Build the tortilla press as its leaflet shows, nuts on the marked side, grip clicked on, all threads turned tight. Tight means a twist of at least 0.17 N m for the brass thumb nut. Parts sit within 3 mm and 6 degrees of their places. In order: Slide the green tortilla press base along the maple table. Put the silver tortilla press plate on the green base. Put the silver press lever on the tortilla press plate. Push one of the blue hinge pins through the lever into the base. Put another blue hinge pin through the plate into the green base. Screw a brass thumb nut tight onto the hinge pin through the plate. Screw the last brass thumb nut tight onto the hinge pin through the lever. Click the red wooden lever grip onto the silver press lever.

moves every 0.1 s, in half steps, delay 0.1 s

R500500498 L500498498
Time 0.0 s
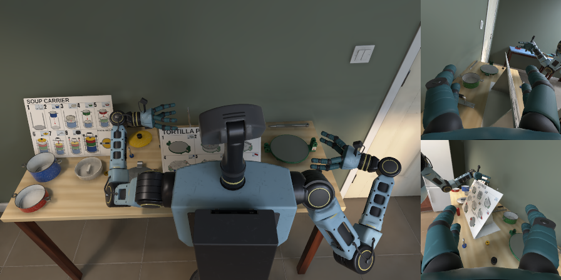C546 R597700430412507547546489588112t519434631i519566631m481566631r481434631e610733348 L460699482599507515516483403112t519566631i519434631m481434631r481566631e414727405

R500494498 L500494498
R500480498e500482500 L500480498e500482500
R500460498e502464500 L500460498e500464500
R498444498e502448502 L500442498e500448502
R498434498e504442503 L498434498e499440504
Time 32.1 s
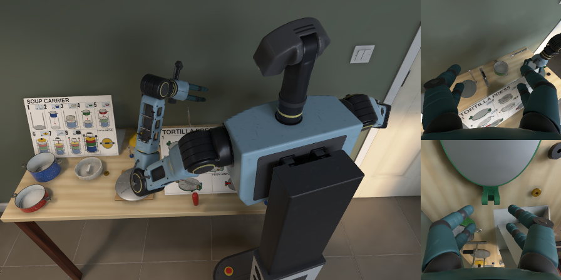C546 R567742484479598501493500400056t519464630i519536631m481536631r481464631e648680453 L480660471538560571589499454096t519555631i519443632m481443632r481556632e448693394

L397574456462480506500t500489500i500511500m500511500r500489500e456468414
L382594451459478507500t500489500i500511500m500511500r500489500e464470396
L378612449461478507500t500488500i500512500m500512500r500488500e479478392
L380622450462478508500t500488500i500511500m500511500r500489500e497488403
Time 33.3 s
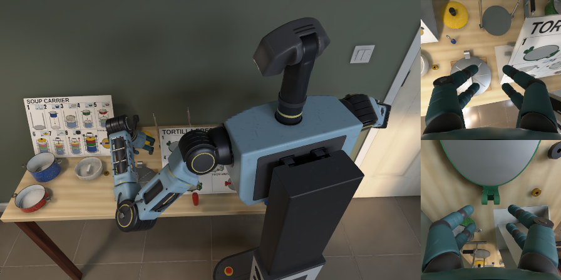C546 R567742484479598501493500400056t519464630i519536631m481536631r481464631e648680453 L429717450512592538599492487037t519526631i519473631m481473631r481527631e445689361

L423650467473478514500r500501500
L434634470476480513500
L452604476481484511500
L468572484487490509500
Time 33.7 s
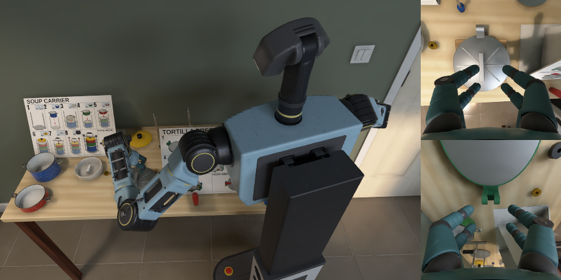C546 R567742484479598502493500400056t519464630i519536631m481536631r481464631e648680453 L417740445504597525600496499037t519527631i519473631m481473631r481527631e446690361

L485542490492494507500
L494520495
hold
L501502498
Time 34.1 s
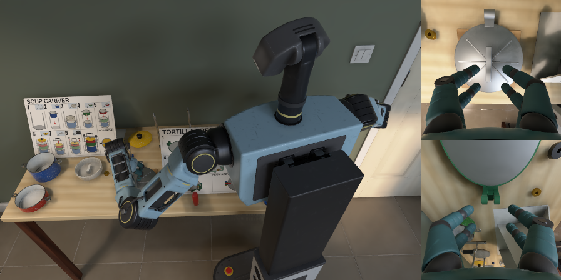C546 R567742484479598502493500400056t519464630i519536631m481536631r481464631e648680453 L414747444500598521600499503037t519527631i519473631m481473631r481527631e447691363

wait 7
L503498499
hold
hold
L501502503
L500508504
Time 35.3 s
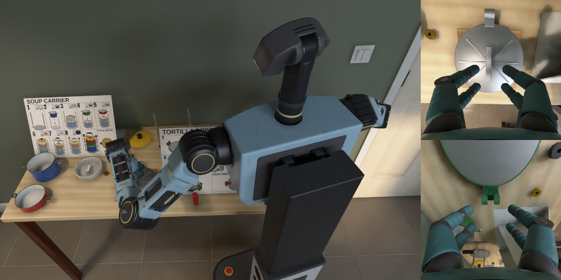C546 R567742484479598501493500400056t519464630i519536631m481536631r481464631e648680453 L414747444500598521600500503037t519527631i519473631m481473631r481527631e447691363

L499522511
L497534516
L495546520
L496554522
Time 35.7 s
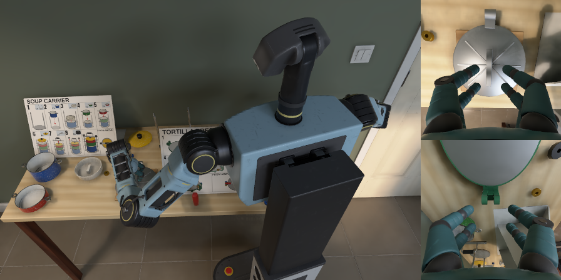C546 R567742484479598502493500400056t519464630i519536631m481536631r481464631e648680453 L413751446500598520600500503037t519527631i519473631m481473631r481527631e447692365

L497554521502502501500
L498550517
L499540511
L502530505
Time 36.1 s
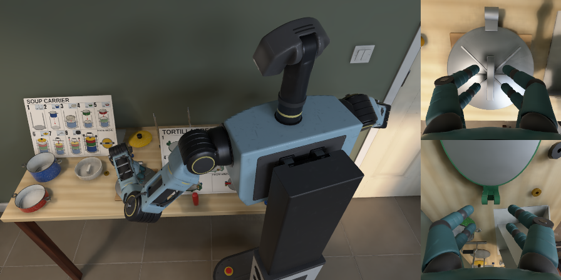C546 R567742484479598502493500400056t519464630i519536631m481536631r481464631e648680453 L412760449500598521600499502037t519527631i519473631m481473631r481527631e448694370

hold
hold
hold
hold
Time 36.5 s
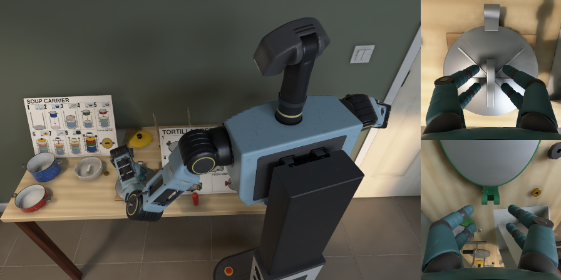C546 R567742484479598502493500400056t519464630i519536631m481536631r481464631e648680453 L412762450499598521600500502037t519527631i519473631m481473631r481527631e449695372

hold
Lm500499500
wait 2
Lt500495500i500505500m500505500r500495500
hold
Lt500495500i500505500
L501502498t500495500i500505500m500505500r500495500
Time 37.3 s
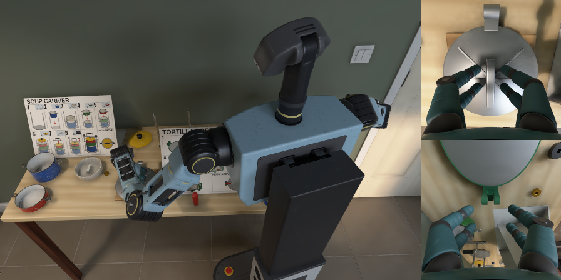C546 R567742484479598501493500400056t519464630i519536631m481536631r481464631e648680453 L412762450499598521600500502030t519523631i519477631m481476631r481524631e449695372

Lt500495500i500505500m500505500r500495500
Lt500495500i500505500m500505500
Lt500495500i500505500m500505500r500495500
Lt500495500i500505500m500505500r500495500
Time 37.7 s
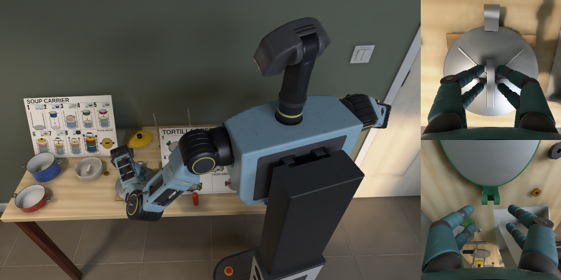C546 R567742484479598502493500400056t519464630i519536631m481536631r481464631e648680453 L412762450499598521600500502019t519517631i519482631m481480631r481520631e449695372

Lt500495500i500505500m500505500
Lt500495500i500505500m500505500r500495500
Lt500499500i500505500m500505500r500495500
Lt500500499i500500499m500505500
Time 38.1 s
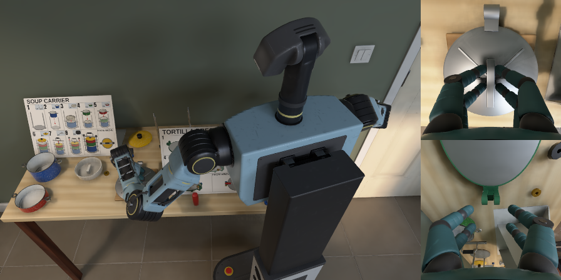C546 R567742484479598501493500400056t519464630i519536631m481536631r481464631e648680453 L412762450499598521600500502011t519513632i519486632m481484631r481515631e449695372

Li500500499m500505500r500495500
Lt500493497i500510496m500507497r500493497
Lt500482492i500526487m500523488r500477488
Lt500473485i500538475m500536476r500465476
Lt500471483i500541470m500538472r500462472
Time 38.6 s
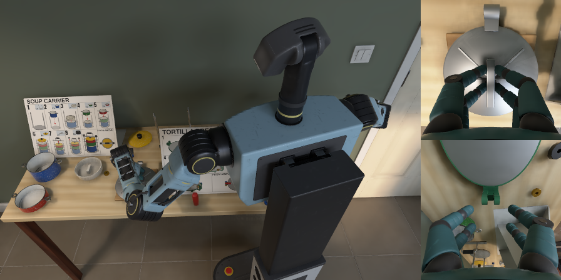C546 R567742484479598501493500400056t519464630i519536631m481536631r481464631e648680453 L412762450499598521600500502008t519512630i519488631m481488630r481512630e449695372

Lt500472484i500540471
L501500498m500537473r500463473
L501496498
L501492498
L501484498
L501470498
L501456498
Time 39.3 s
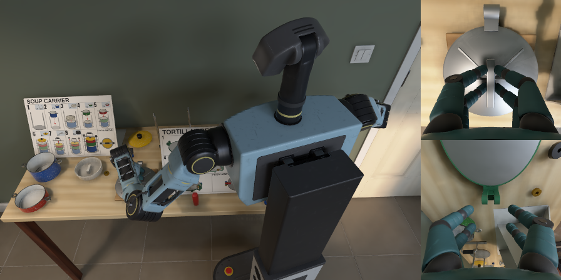C546 R567742484479598501493500400056t519464630i519536631m481536631r481464631e648680453 L412762450500598521600500502007t519511630i519488631m481488630r481511630e449695372

L503444499
L504436497
L504442497
L504452497
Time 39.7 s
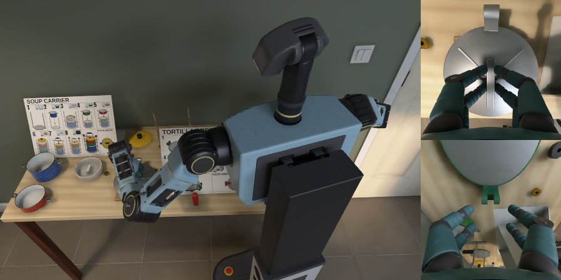C546 R567742484479598501493500400056t519464630i519536631m481536631r481464631e648680453 L412754450500598521600500502007t519511630i519488631m481488630r481511630e447694370

L501468498
L503480499
hold
hold
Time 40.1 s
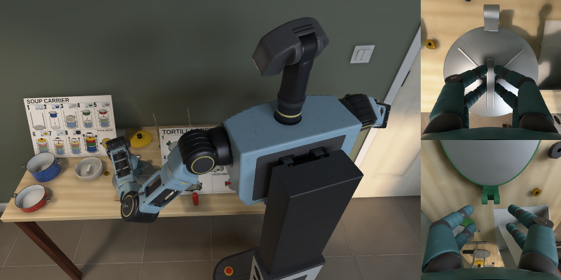C546 R567742484479598501493500400056t519464630i519536631m481536631r481464631e648680453 L412750450500598521600500502007t519511630i519488631m481488630r481511630e446693369

hold
R502490505499506502500 L498492495499504502500
R498476517496518503500 L491490491497512501500
R492452534491538505500 L481486484496524503500
R483428548485558508500 L471482477494538504500
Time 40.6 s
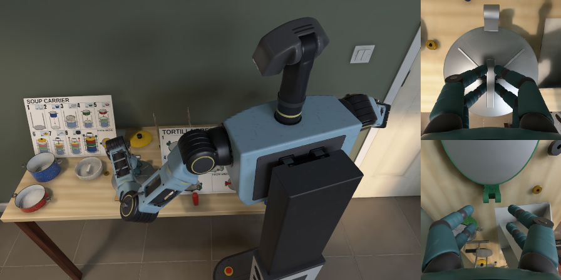C546 R566740486479598502488499401056t519464630i519536631m481536631r481464631e648680453 L411750449500598520600500499007t519511630i519488631m481488630r481511630e446692369

R472402557480576510500 L464476469493550505500
R459384556474590512500 L461472461493558505500
R445372544471598513500 L466466456493564505500
R431368526469602514500 L475462452494566504500
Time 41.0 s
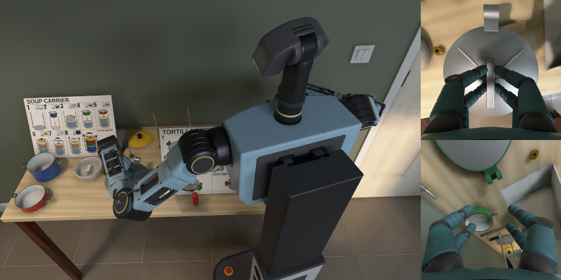C546 R561725494474597500450487415056t519464630i519536631m481536631r481464631e644679457 L405747445503599517596502472007t519511630i519488631m481488630r481511630e442688369

R419370502467602513500 L486456451494568504500
R410376480464602514500 L498452450495568502500
R401386456463600513500 L509450451493568501500e477456469
R394398435461600512500 L519448452494566499500e481458466
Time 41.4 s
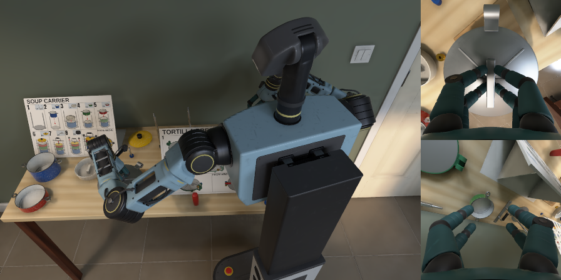C546 R548705495467595500414470458056t519464630i519536631m481536631r481464631e633680464 L403742437506599512580502440007t519511630i519488631m481488630r481511630e438682365

R390418411459600511500e405500531 L534446454494566499500e486460464
R389436390459600511500e406500523 L544446455495568497500e493468463
R393462372456598512500e408512506 L556446458497568496500t500474485e498472463
R396484358456594512500e411522496 L566448461497568496500
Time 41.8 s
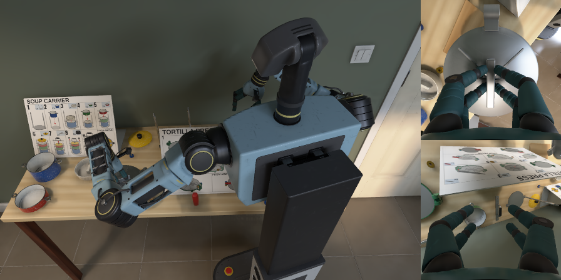C546 R530692482462592499408463515056t519464630i519536631m481536631r481464631e618680469 L407734430510599506553500415007t519511630i519488631m481488630r481511630e436676358

R405512349454592513500e419532483 L576448468498568495500
R414536344454588511500 L583450472498568495500
R428562342454584511500 L591454478497566492500
R441582344454580511500 L596456482497566492500
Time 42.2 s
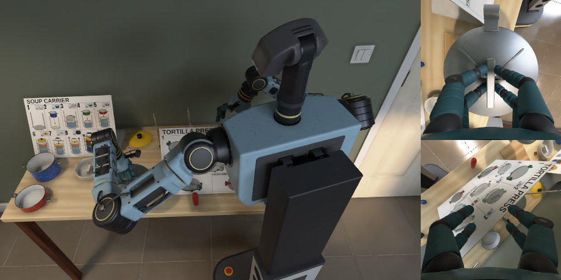C546 R514694459456590498431468565056t519464631i519536631m481536631r481464631e605684468 L419727425513599501518499402007t519511630i519488631m481488630r481511630e437674353

R457604352456578512500 L598460486498566490500
R470618361457574510500 L598464490500566491500
R487624378460566509500e524582383 L593470497501562489500
R497618396463558507500e538570387 L584476501503556490500
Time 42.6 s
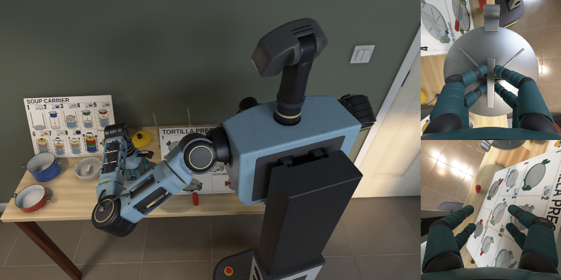C546 R506710437451587497466484593056t519464631i519536631m481536631r481464631e599697455 L433722423517598495482498402007t519511630i519488631m481488630r481511630e438673350

R504596424473544505500 L564482502502542492500
R508570448482530505500 L546486502501528494500
R508542470489516504500 L526490502499516497500
R506522483495508502500
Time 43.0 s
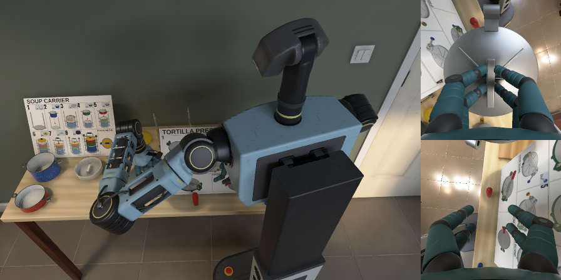C546 R506725425448585496490498599056t519464631i519536631m481536631r481464631e604706440 L443720423519598492460500408007t519511630i519488631m481488630r481511630e436671352

hold
hold
L504494497501500498500
hold
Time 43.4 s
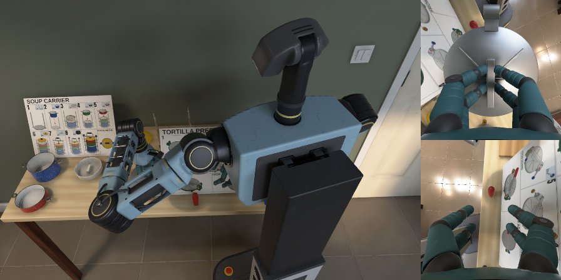C546 R506726424447585496492500600056t519464631i519536631m481536631r481464631e606707438 L444720424519598491458500409007t519511630i519488631m481488630r481511630e436670352

hold
R503500499
hold
Lt500474486m500538472r500462472
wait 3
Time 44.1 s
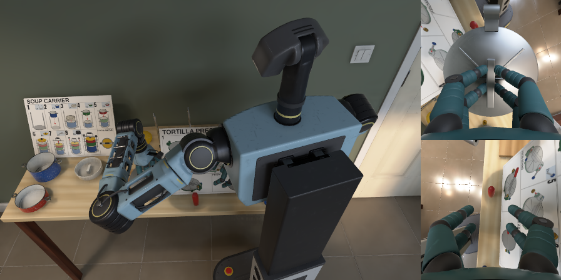C546 R506727424447585496492500600056t519464631i519536631m481536631r481464631e606707438 L444720424520597491458500409007t519511630i519488631m481488630r481511630e436671352

hold
R507498499 L504492500
hold
hold
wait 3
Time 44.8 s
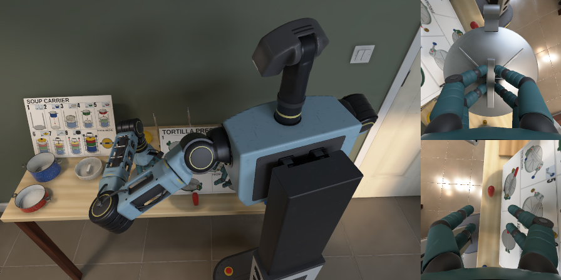C546 R507726424447585496492500600056t519464631i519536631m481536631r481464631e606707438 L444720424520598491458500409007t519511630i519488631m481488630r481511630e436671352

B494498502
B485494505
B474489509
L510490489 B463484513
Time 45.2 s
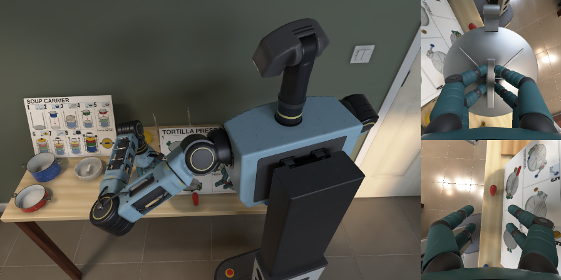C546 R508727421448585495491500600056t519464631i519536631m481536631r481464631e608707436 L445720420521597491459500409007t519511630i519488631m481488630r481511630e438671349

B454480517
B447477519
B442474521
B438473522
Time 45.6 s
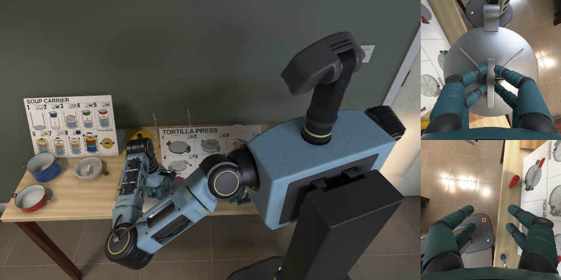C546 R521726401448585493486499599056t519464631i519536631m481536631r481464631e618707423 L459720397521598492463501407007t519511630i519488631m481488630r481511630e452671329

B437472523
B438473522
B442474521
B447477520
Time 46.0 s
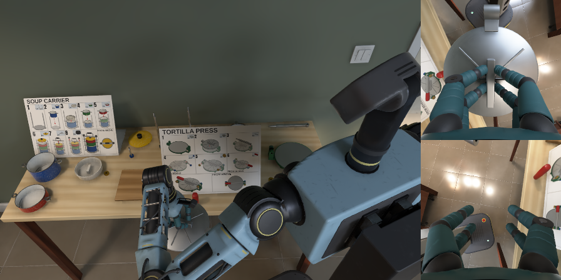C546 R538726378448585490480499598056t519464630i519536631m481536631r481464631e634707406 L476720370521598494469501405007t519511630i519488631m481488630r481511630e474671301

B453480517
B462484514
B472488510
B483493506
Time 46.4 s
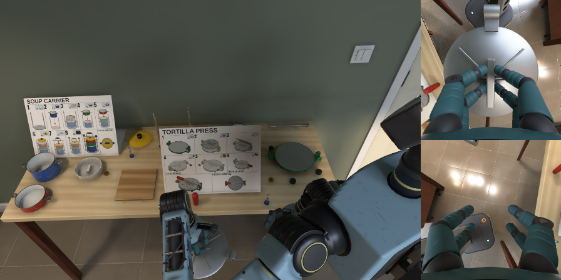C546 R551726361449585488475499597056t519464630i519536631m481536631r481464631e646707393 L490720351521598495474501404007t519511630i519488631m481488630r481511630e492671281

B493496502
B500495501
B501489502
R505500504 B501481503
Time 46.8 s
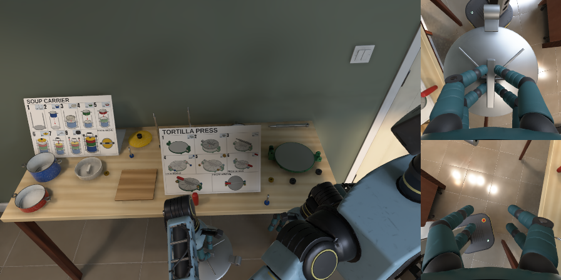C546 R553727360449585487475499597056t519464631i519536631m481536631r481464631e649707391 L492720349522597495475501403007t519511630i519488631m481488630r481511630e497671277

B500472504
B500465505
B500458506
B501452507
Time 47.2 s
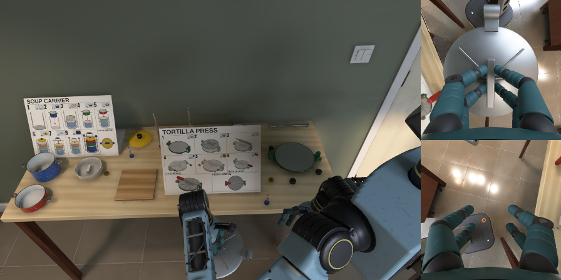C546 R565726365449585486473499596056t519464631i519536631m481536631r481464631e659707397 L503720353522598495476500403007t519511630i519488631m481488630r481511630e506671281

B501446508
B501441509
B501437509
L506492499500500503500 B501433510
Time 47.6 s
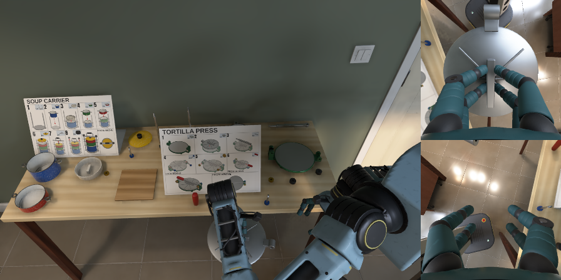C546 R583727375449585485471500596056t519464630i519536631m481536631r481464631e676707408 L522720361522597496478500402007t519511630i519488631m481488630r481511630e527670289

B501429510
L503494500 B502427511
B502426511
B502425511
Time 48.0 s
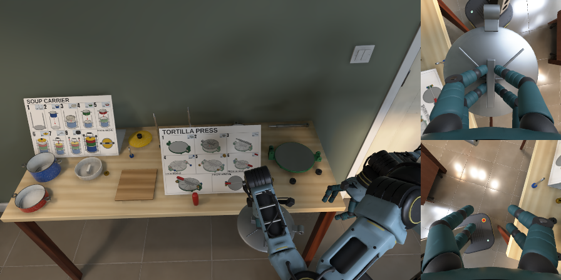C546 R608727388450585484468499595056t519464630i519536631m481536631r481464631e699707424 L548720373521598496481500402007t519511630i519488631m481488630r481511630e553671300

B501425511
B501426511
B501428511
B501430510
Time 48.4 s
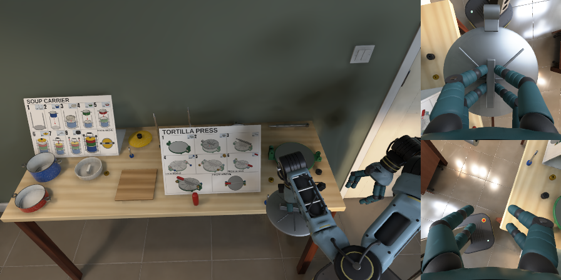C546 R634727403450585482465500594056t519464631i519536631m481536631r481464631e723707441 L573720386521598497484500401007t519511630i519488631m481488630r481511630e582671313

B501433510
B501437509
B501443509
B501448508
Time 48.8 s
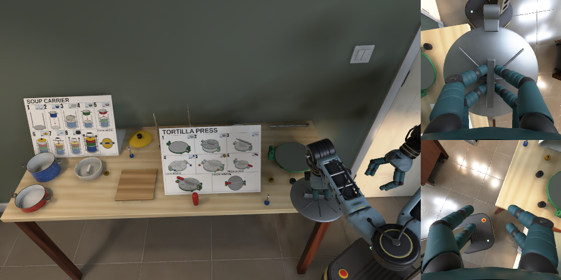C546 R656727417451585480463500593056t519464630i519536631m481536631r481464631e744707458 L596720398521598497487500401007t519511630i519488631m481488630r481511630e607671325

B501454507
B501460506
Lm500538471r500462471 B500468505
B500475504
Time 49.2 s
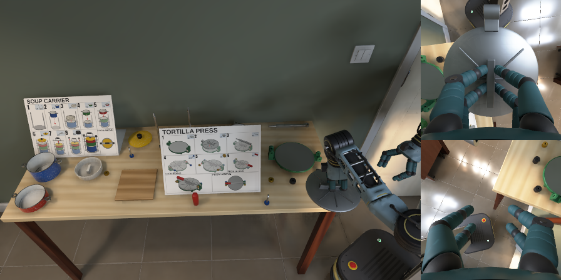C546 R670727426451585479461500592056t519464630i519536631m481536631r481464631e759707470 L611720406521598498489500401007t519511630i519488631m481488630r481511630e624671335

B500482502
B500490501
B503496501
B511499501
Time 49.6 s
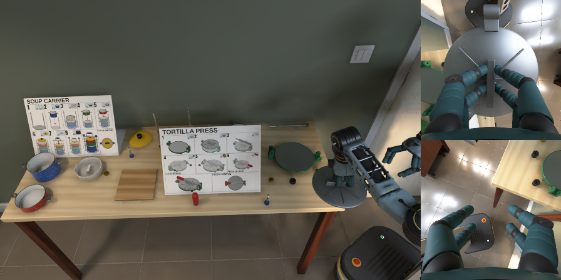C546 R675727430451585479460500592056t519464630i519536631m481536631r481464631e765707475 L616720409521598498490500401007t519511630i519488631m481488630r481511630e631671338

B523497502
B536495503
B546493504
B553493505
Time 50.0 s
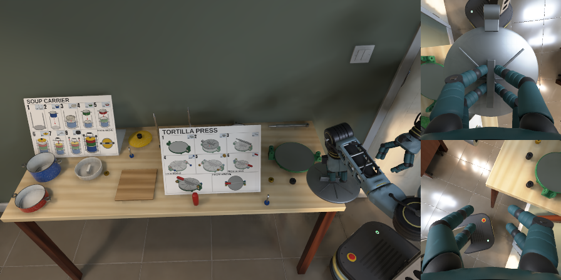C546 R670726437451585479459499591056t519464631i519536631m481536631r481464631e760707483 L611720416521598499490501400007t519511630i519488631m481488630r481511630e628671346

B556492505
B556492505
Lt500475487 B551493504
B543494504
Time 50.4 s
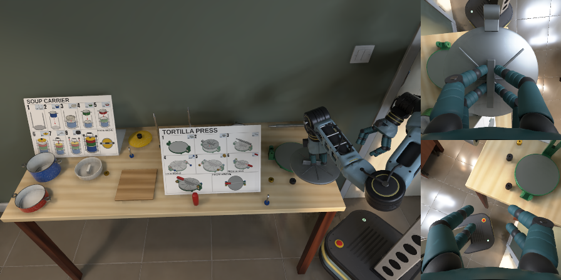C546 R658727459452585478458500591056t519464630i519536631m481536631r481464631e749707503 L599720437521598498492500400007t519511630i519488631m481488630r481511630e618671364

B533495503
B521497502
hold
hold
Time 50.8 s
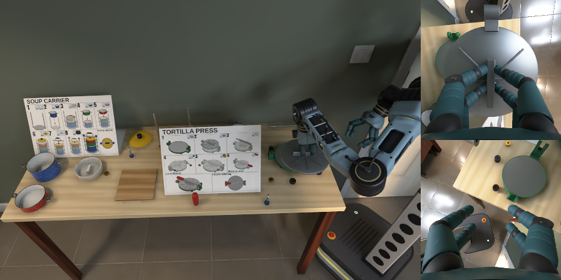C546 R652727469452585478457500591056t519464630i519536631m481536631r481464631e741707516 L593720447521598498492500400007t518512631i519488631m481488630r481511630e612671376

hold
hold
hold
hold
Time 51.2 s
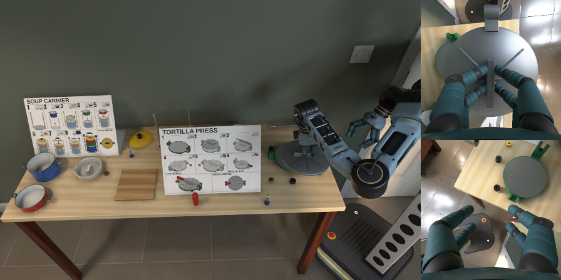C546 R652726468452585478457499590056t519464631i519536631m481536631r481464631e741707516 L594720445521598499492501400007t518512631i519488631m481488630r481511630e612671376

hold
hold
hold
hold
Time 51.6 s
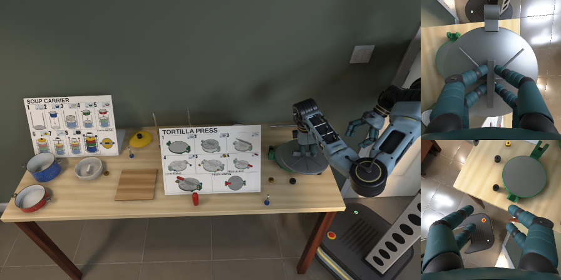C546 R652727468452585478458500591056t519464631i519536631m481536631r481464631e741707516 L594720446521598499492500400007t518512631i519488631m481488630r481511630e611671376

hold
hold
R503502500 L503496500
R504510499e499512499 L504504499e500512500
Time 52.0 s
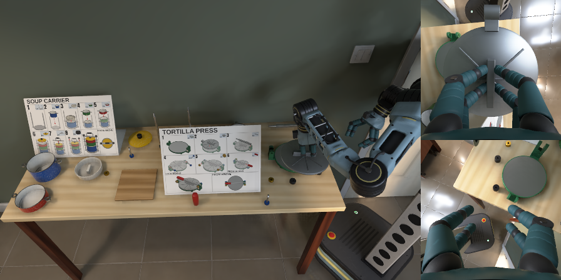C546 R652727468452585478457500591056t519464630i519536631m481536631r481464631e741707516 L594720446521598499492500400007t518512631i519488631m481488630r481511630e611671376

R504526499e499528499 L504520499e500528500
R504546499e500544500 L504540499e500544500
R503562500e503554500 L503558500e500552500
R503566500e503556500 L503560500e500556500
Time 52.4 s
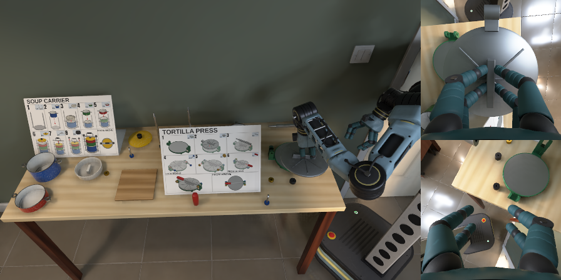C546 R652731468452585478457500591056t519464631i519536631m481536631r481464631e741710516 L594725446521598499492500400007t518512631i519488631m481488630r481511630e611674376

R503560500e501556499 L503556500e499556501
R504554499e499556499 L503550500e500554500
R504554499e499556499 L503548500e499554501
R504554499e499556499 L503548500e499554501
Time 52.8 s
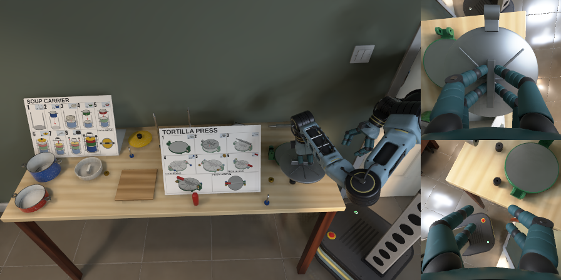C546 R652741468452585478458500591056t519464630i519536631m481536631r481464631e742719516 L594735446521598499492500400007t518512631i519488631m481488630r481511630e612683376

R503548500e494556500 L503542500e499554501
R503534500e493548501 L503528500e497546500
hold
hold
